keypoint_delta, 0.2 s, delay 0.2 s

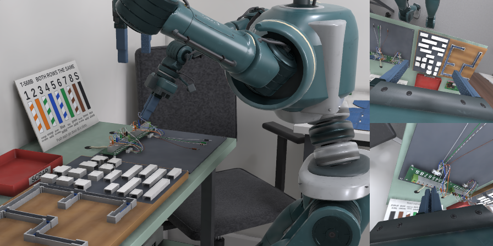R -113 509 1733, -48 86 -20, 40 0 -92, 4. L -108 250 1339, 0 100 0, -35 0 -94, 110. Base. Camera 1376, 0 29 96, 100 -1 0

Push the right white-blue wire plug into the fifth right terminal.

R500502500501500495497500503 L500500500 B500500500
